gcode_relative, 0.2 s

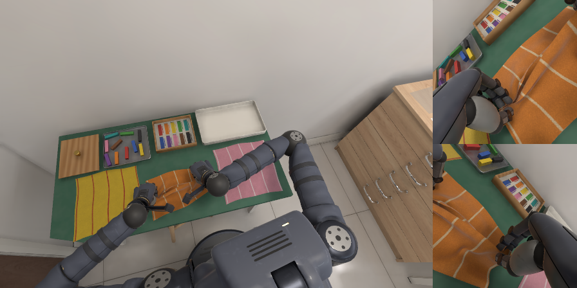R 414 62 60, 3 0 -100, 96 28 3, 2, tips 15 38 124, 21 54 126, 4 57 125, -13 50 121, -28 52 109. L 398 250 15, 0 0 -100, -99 17 0, 4, tips 16 -41 122, 21 -59 124, 4 -61 124, -12 -58 122, -28 -60 109. Base. Camera 110 106 924, 45 -16 -88, -28 -96 3

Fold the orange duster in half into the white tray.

T1 G91 G1 X0.0 Y0.0 Z0.0 A0.0 B0.0 C0.0 S0.7
T2 G91 G1 X0.1 Y0.1 Z1.9 A0.0 B0.0 C0.0 S0.0
T2 M100 (thumb) 0.0 -1.4 0.1
T2 M100 (middle) 0.0 1.5 0.3
T2 M100 (ring) 0.0 1.0 0.0
